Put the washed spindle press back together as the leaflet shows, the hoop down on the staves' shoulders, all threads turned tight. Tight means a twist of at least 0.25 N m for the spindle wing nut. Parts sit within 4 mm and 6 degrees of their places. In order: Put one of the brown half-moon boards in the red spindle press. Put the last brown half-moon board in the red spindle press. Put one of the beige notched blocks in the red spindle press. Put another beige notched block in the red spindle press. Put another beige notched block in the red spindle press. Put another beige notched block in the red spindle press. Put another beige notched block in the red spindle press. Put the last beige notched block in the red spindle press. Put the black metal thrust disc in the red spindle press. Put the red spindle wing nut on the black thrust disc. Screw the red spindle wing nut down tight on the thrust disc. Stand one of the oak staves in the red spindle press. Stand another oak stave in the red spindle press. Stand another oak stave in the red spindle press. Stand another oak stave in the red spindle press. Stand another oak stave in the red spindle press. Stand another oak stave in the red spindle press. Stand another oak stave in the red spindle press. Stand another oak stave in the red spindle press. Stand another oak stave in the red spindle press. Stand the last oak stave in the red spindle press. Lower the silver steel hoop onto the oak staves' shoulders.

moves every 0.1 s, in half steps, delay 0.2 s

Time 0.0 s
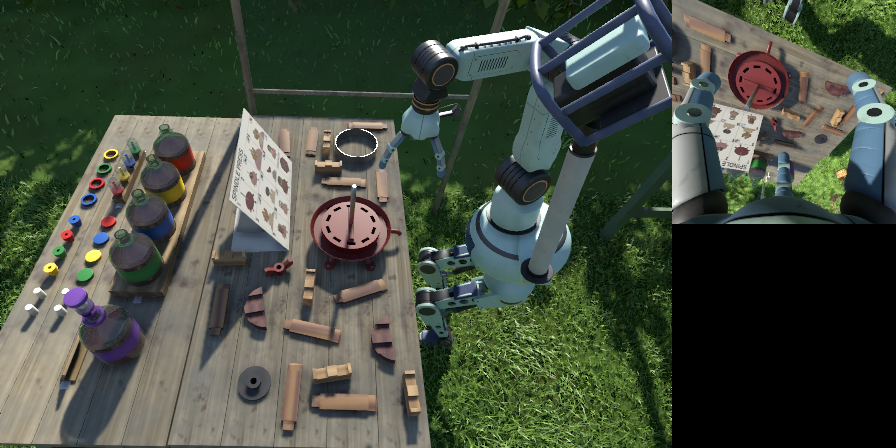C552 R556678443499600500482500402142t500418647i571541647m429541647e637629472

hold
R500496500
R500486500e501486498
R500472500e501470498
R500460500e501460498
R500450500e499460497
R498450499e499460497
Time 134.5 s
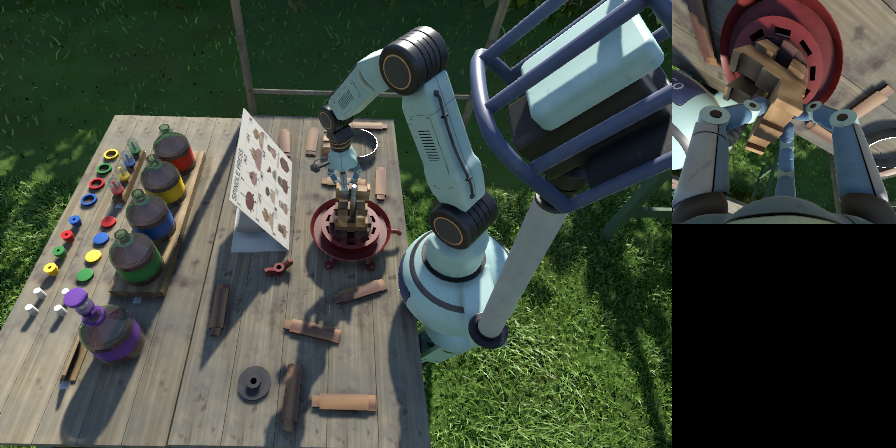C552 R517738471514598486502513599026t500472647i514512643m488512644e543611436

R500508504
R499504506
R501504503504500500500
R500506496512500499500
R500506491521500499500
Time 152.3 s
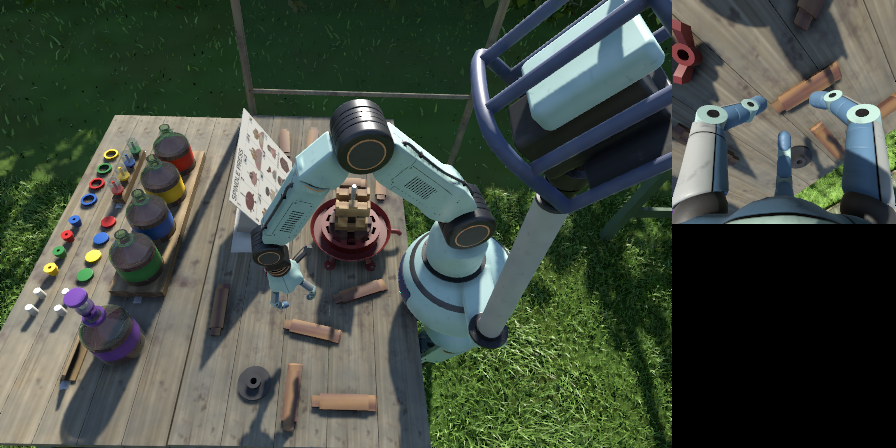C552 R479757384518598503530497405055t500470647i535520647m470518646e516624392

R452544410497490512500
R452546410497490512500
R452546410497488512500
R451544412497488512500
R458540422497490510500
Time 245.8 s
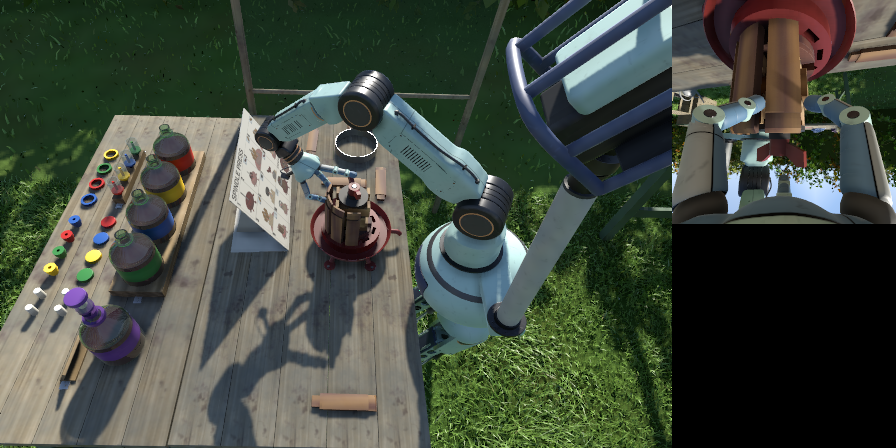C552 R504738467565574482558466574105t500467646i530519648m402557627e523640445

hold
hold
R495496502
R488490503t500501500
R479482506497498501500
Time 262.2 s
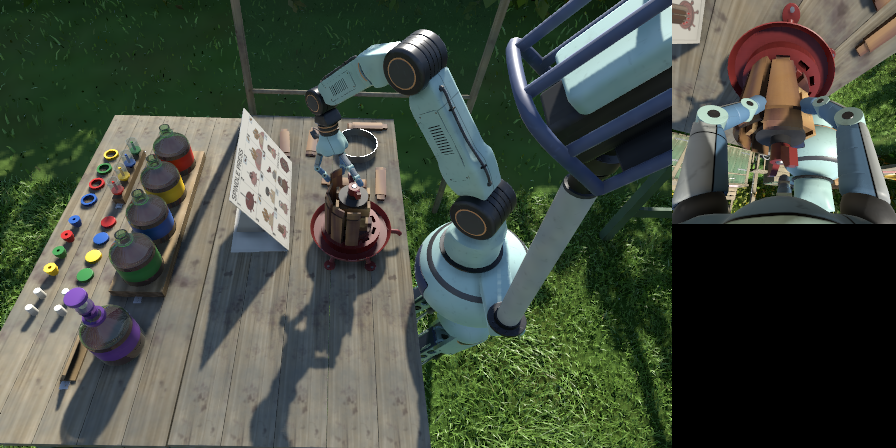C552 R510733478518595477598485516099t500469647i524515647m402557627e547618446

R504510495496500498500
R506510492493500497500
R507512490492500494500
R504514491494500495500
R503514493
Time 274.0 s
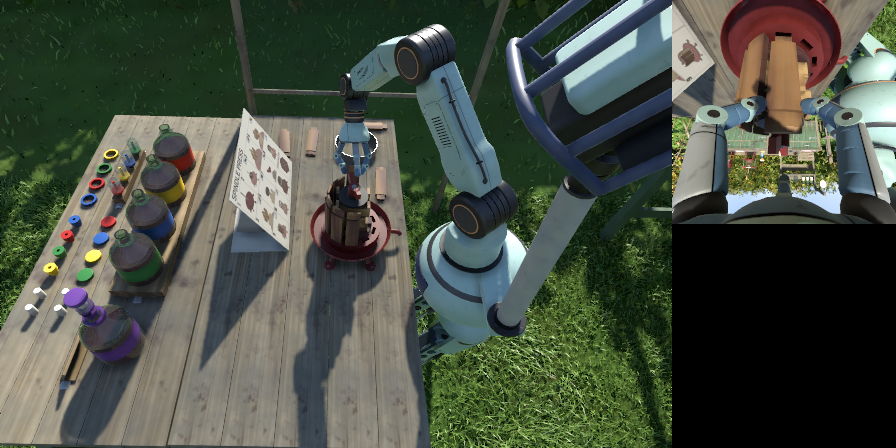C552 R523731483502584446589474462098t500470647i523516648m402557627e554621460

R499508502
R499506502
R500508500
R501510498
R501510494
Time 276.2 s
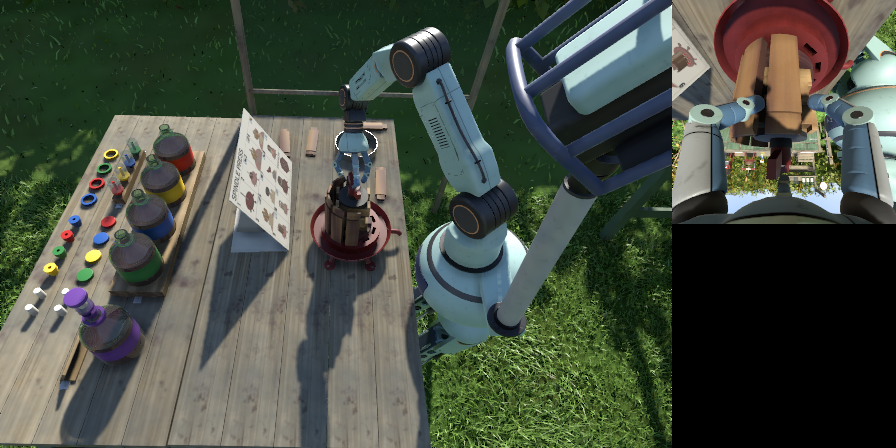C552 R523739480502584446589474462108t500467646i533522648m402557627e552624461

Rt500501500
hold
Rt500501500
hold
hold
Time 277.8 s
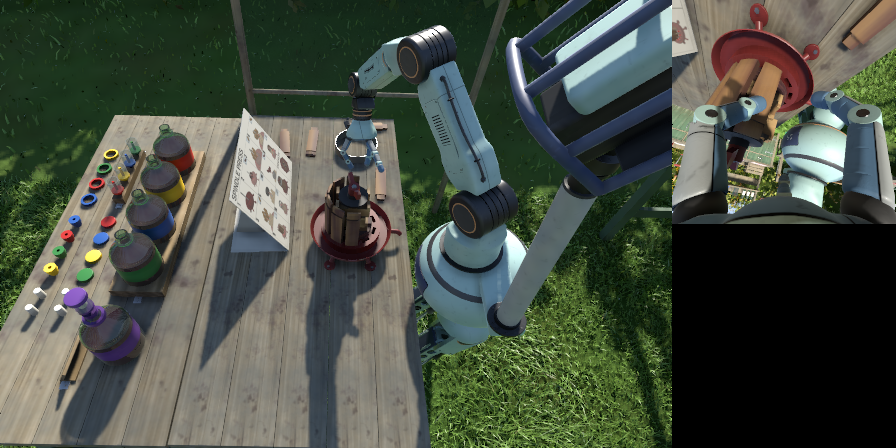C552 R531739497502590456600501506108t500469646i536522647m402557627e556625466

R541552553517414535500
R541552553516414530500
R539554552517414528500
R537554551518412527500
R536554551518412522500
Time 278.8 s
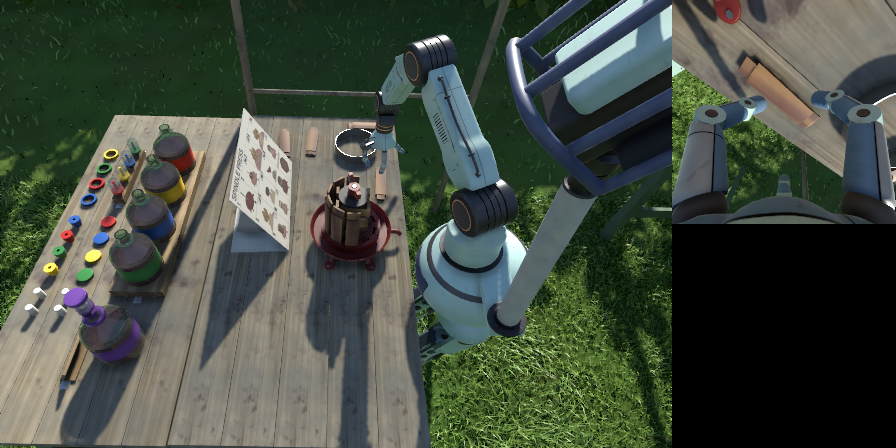C552 R551769528499599488478511597109t500469646i537522647m402557627e563638482

R517542537515432505500
R514530527512450503500
R507518517508468502500
R503510508
R499504502502496501500
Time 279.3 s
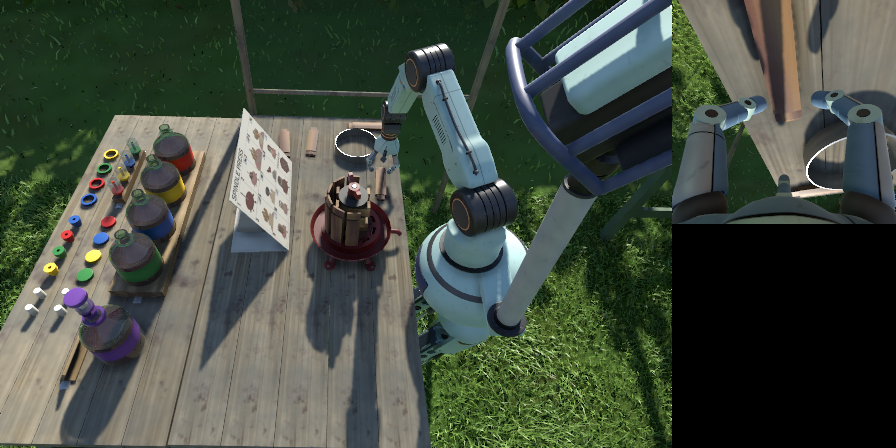C552 R555780538496600500426497567109t500469646i537522647m402557627e566646488

R500500500
hold
hold
hold
R498498504
R498498508502500501500
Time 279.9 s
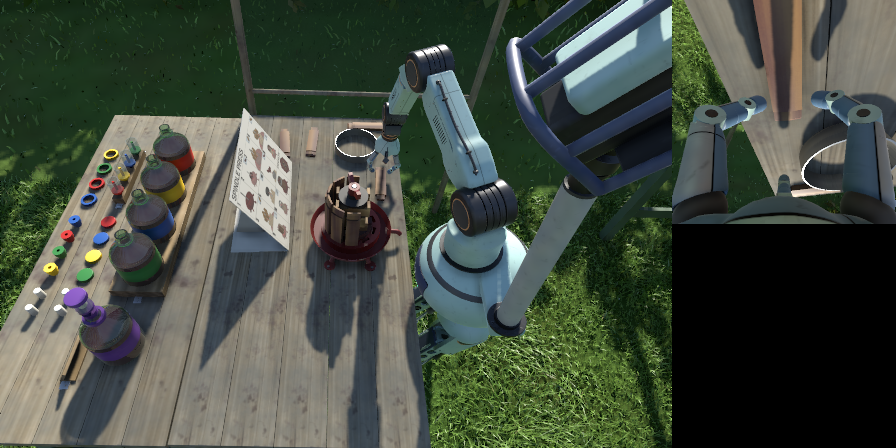C552 R556781539496600501423496563109t500469646i537522647m402557627e566647489

R501498512
R502498514
R501500512
R503502508498500499500
R502502505
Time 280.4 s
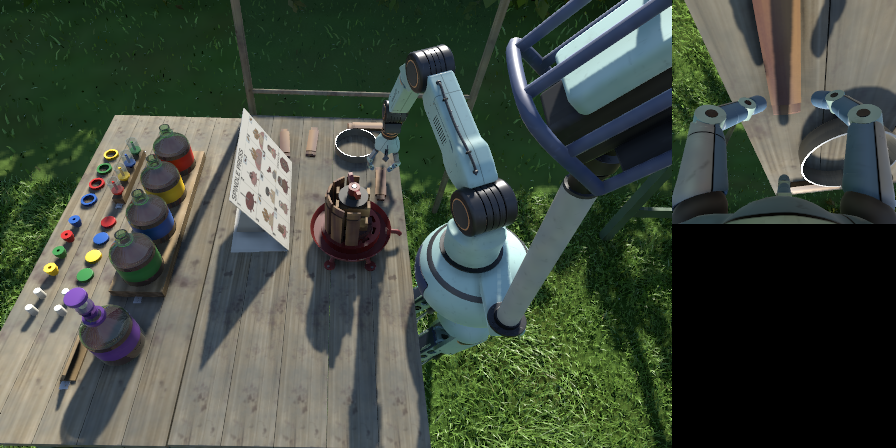C552 R556780541496600502423496563109t500469646i537522647m402557627e567648490

hold
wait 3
R500506500
R500512500
R500520500
R501524503
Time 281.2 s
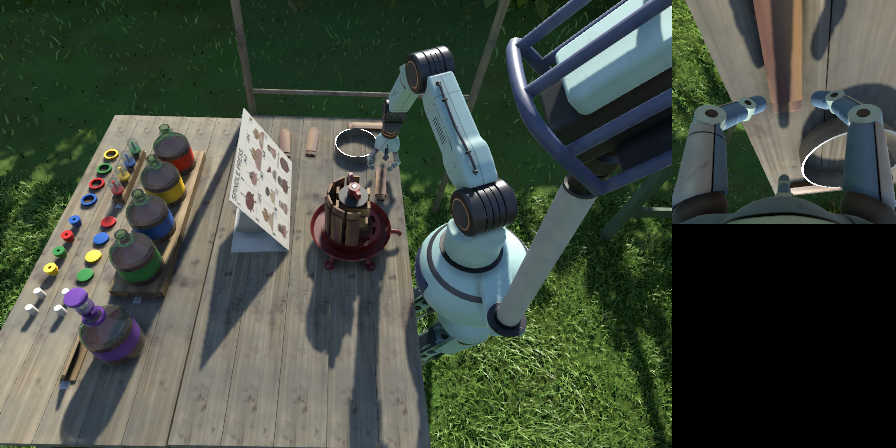C552 R556781542496600501423496563109t500469646i537522647m402557627e567649490

R501520503
R500516500
hold
hold
Rt500501500
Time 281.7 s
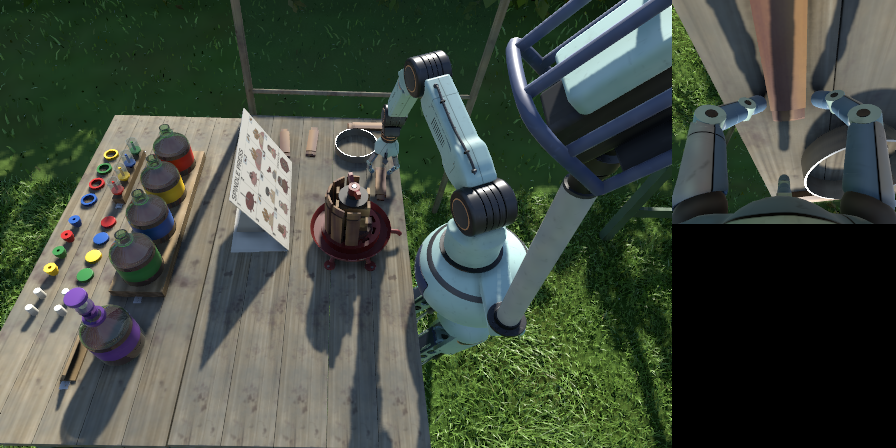C552 R556786543496600501423496563109t500469646i537522647m402557627e566653492

Rt500503499
R500502500t500503498
hold
Rt500499500
Rt500498501
Ri493495500
Rt500498501i494496501
Rt500499501i494496501
Ri493496500
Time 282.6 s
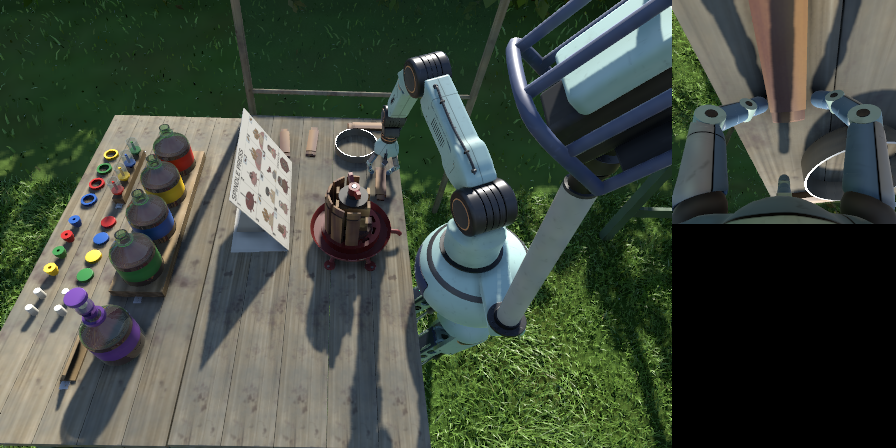C552 R556787542496600501423496563107t500471645i536521647m402557627e566654492

Rt500501500i493496500
Rt500501499i492496499
Rt500501498i492495498
Ri491495498
hold
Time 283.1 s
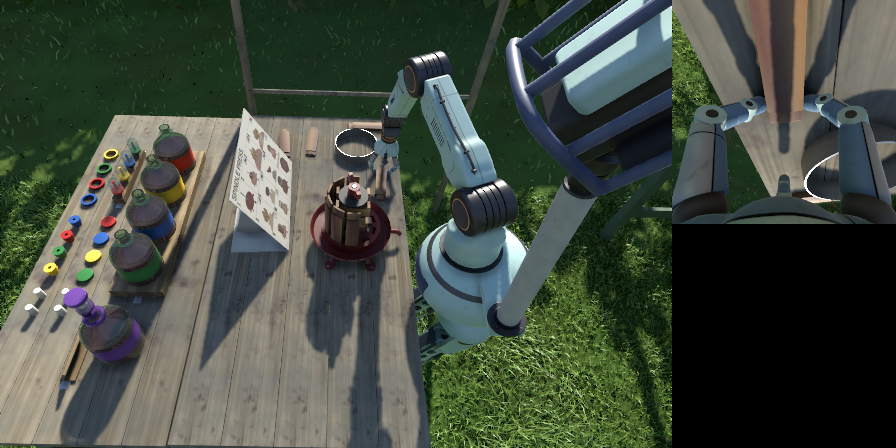C552 R556787542496600501423496563100t500470646i527516648m402557627e566654492

Rt500503500
Rt500504501
R500500500t500506501
Rt500507501
Rt500507500i496495498
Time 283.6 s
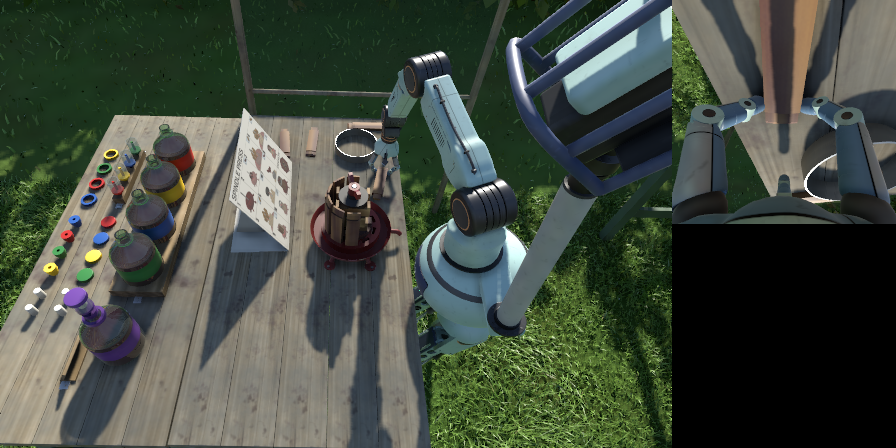C552 R556787542496600501423496563099t500468646i523515647m402557627e566654492

hold
hold
R499496502497500501500
R499484502495500502500
R498468504488500503500
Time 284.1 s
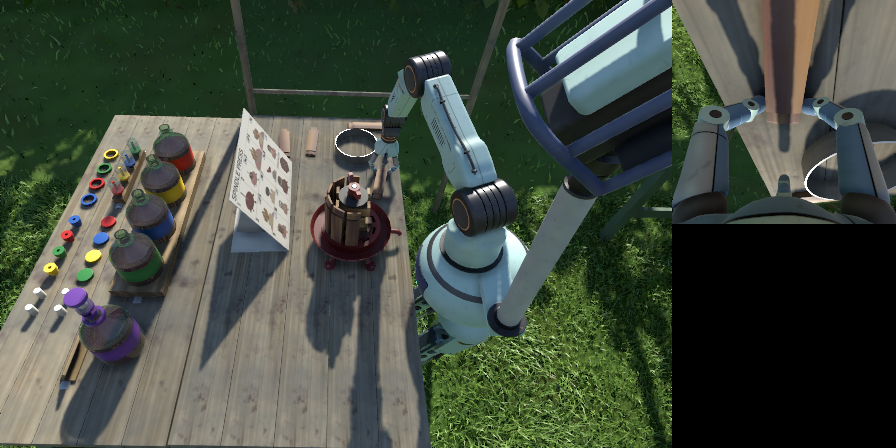C552 R556786542496600500423497563098t500470648i523517648m402557627e566653492

R500452504480500504500
R501440503476498504500
R501432503479498503500
R500430500496500500500
R499432497517502497500
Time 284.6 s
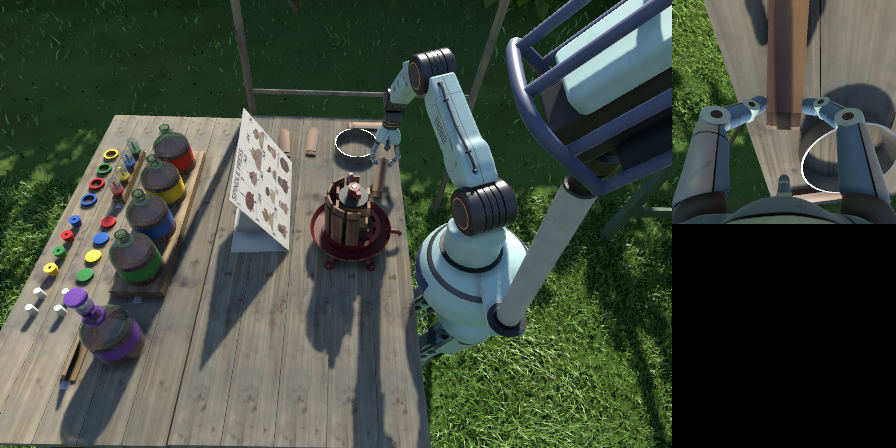C552 R556774543494599485422505563098t500471648i523517648m402557627e569651492

R499432493538502494500
R500434491551502491500
R499438493549502490500
R498448495539500492500
R497464496522500495500
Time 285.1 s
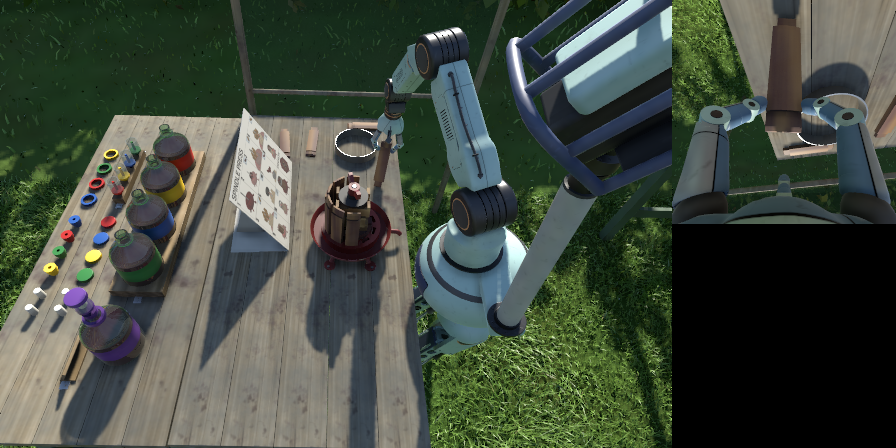C552 R556756542498599513423490563098t500471648i523517648m402557627e569632479

R498476499510500498500
R500488500
hold
hold
hold
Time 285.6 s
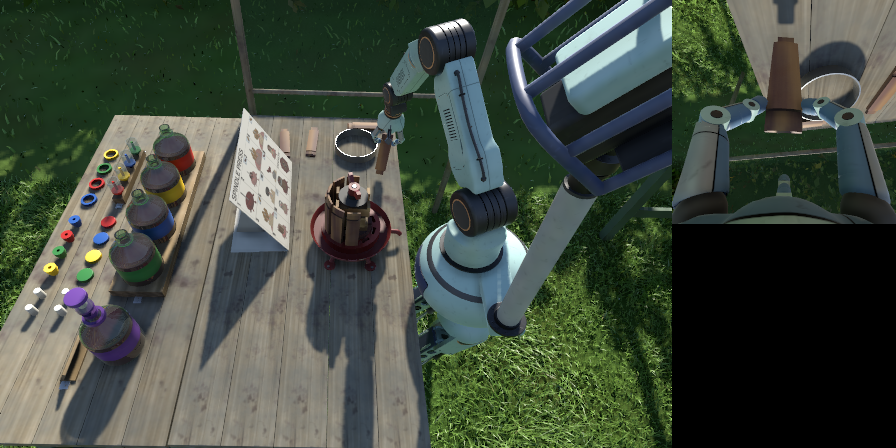C552 R556748542501596528423483561098t500471648i523517648m402557627e568622470

R498496495500512500500
R495492487501526498500
R493486474502544496500
R491482464501560494500
R487476458501578494500
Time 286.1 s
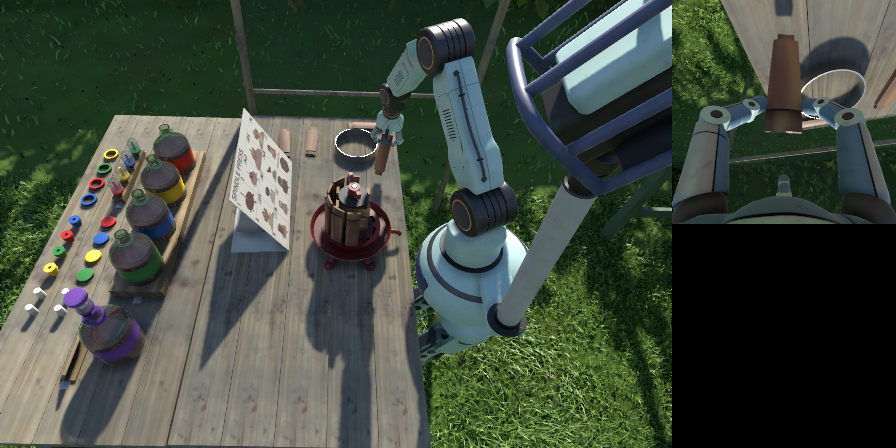C552 R555747540505596528432483571098t500471648i523517648m402557627e567621468

R487474454502590492500
R486474451500594491500
R483476452500596491500
R482478454500594491500
R483478452499594488500
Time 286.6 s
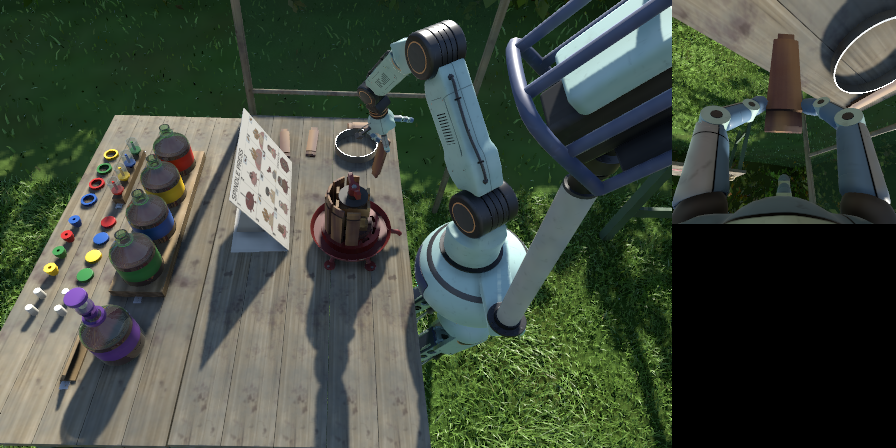C552 R553740527529595515501485599098t500470648i523517648m402557627e560620462

R483478452498594490500
R485480453495596491500
R487480454493594492500
R487480454493594492500
R487480454490592493500
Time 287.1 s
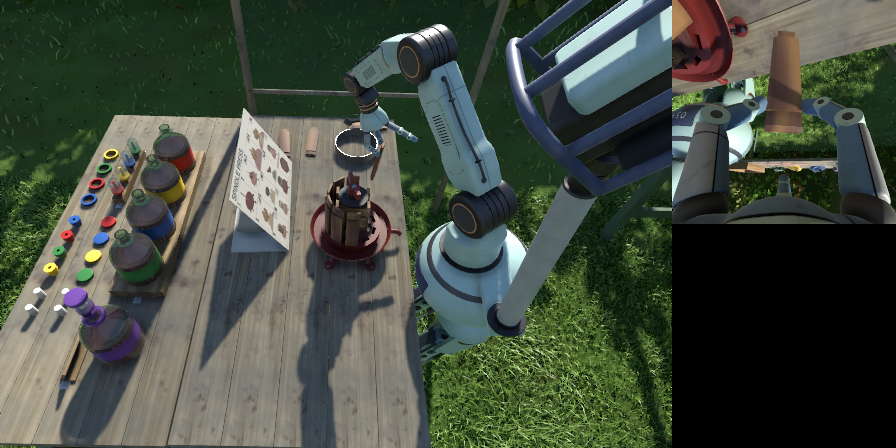C552 R548734513536591481577482562098t500470648i523517648m402557627e556623464

R488480452489592495500
R489482450488594497500
R490484448488594497500
R489488446486594497500
R489492446485592499500
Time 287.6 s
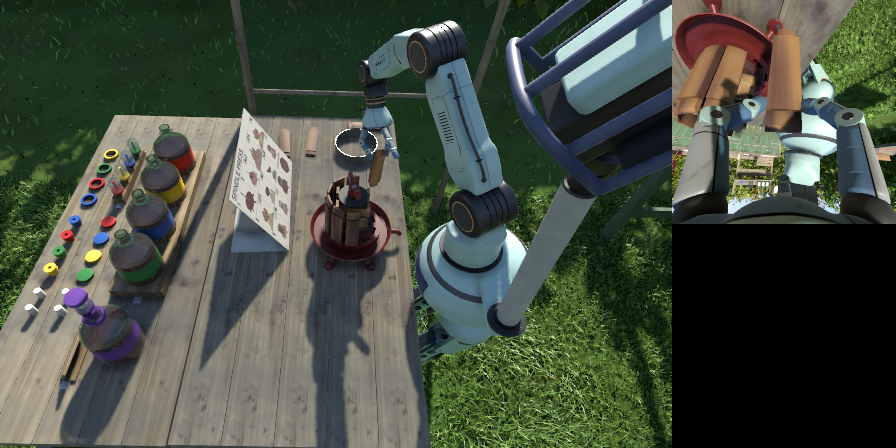C552 R544729498510586451596479482098t500470648i523517648m402557627e561622466

R489498446486584502500
R485504448489570504500
R483510456492550503500
R483514465496532500500
R486516478497516501500
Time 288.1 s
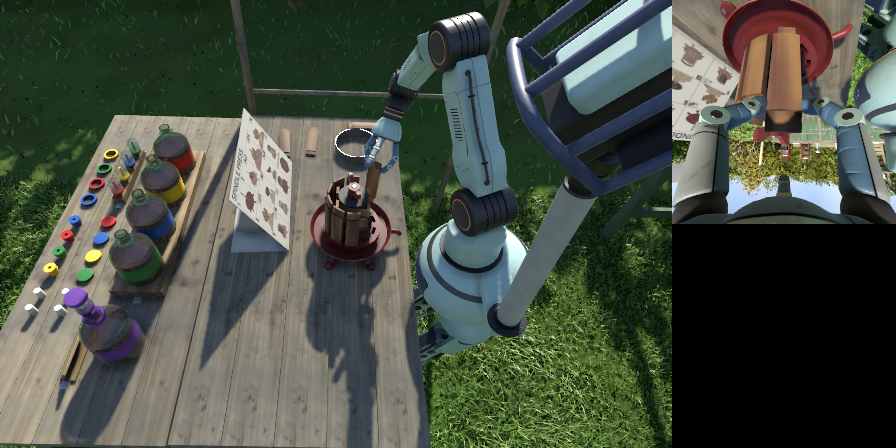C552 R539728484469580448559474424098t500470648i523517648m402557627e570614460

R491512487
R496508494
hold
hold
hold
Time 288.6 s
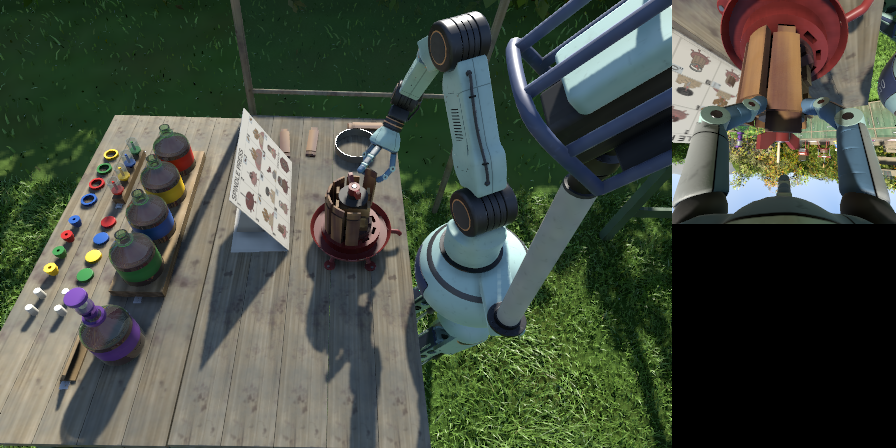C552 R536731479463579450551472418098t500470648i523517648m402557627e570613459

hold
hold
hold
R498502499500502500500
R498506499500504500500
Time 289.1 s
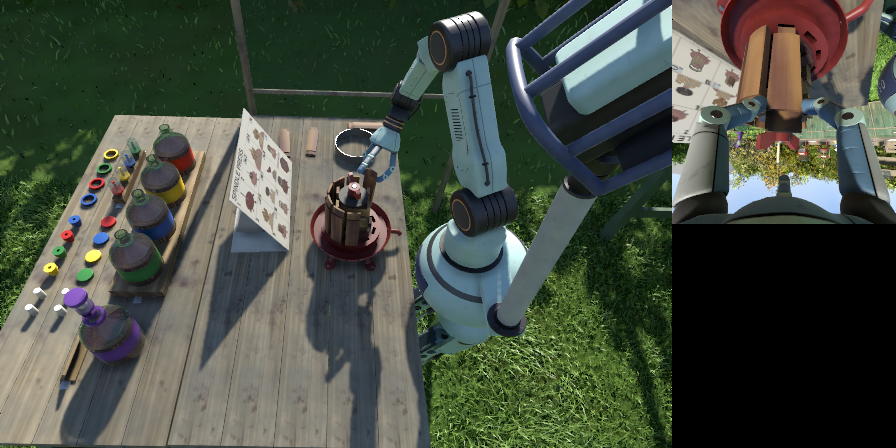C552 R536731479463579450551472419098t500470648i523517648m402557627e570613459

R500508500
R502508501
R500508500
R498508499
R496510494
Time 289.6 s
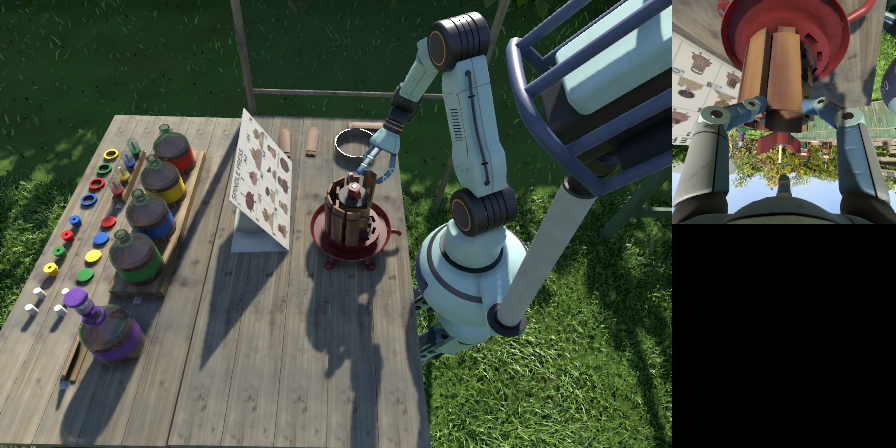C552 R536733479462579451550472418098t500470648i523517648m402557627e570614460

R492510489
R490512488
R492514489
R495514493
R497512496
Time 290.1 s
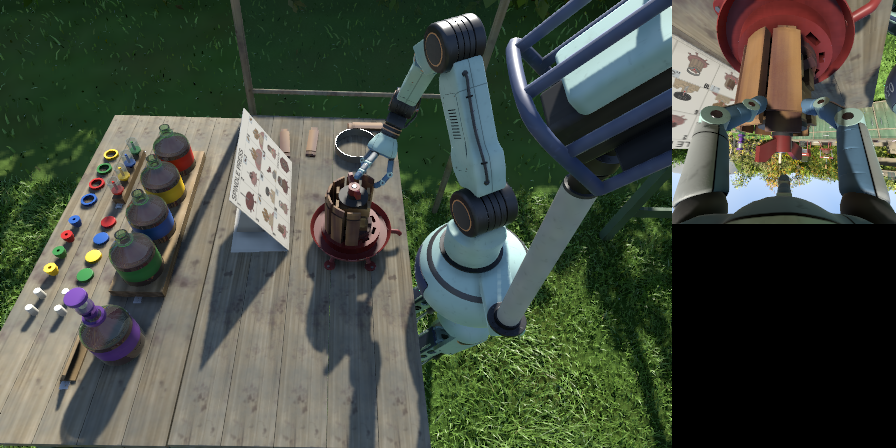C552 R534736477462579451550472418098t500470648i523517648m402557627e569615461

hold
R500502500
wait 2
Rt500496498i507504500
Rt500494498
Rt500494498i507504500
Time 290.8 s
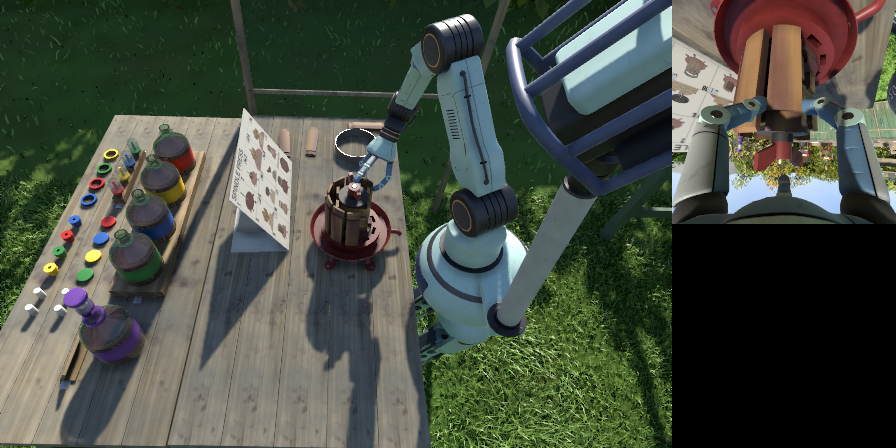C552 R534738476462579451550472418098t500471648i523517648m402557627e568616462

Rt500498499i507504500
Rt500502501i506504500
Ri504502500
Rt500502501i501501500
hold
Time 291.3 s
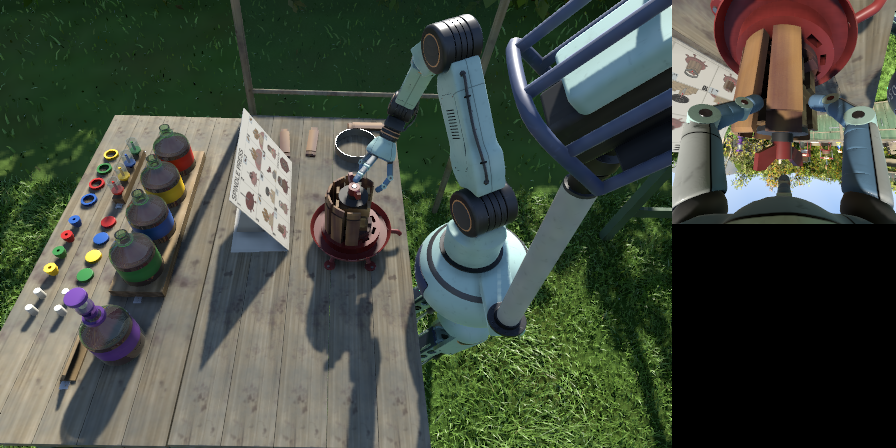C552 R534738476462579451550473418109t500466646i533523648m402557627e568616462

Rt500501500
hold
Rt500501500
hold
hold
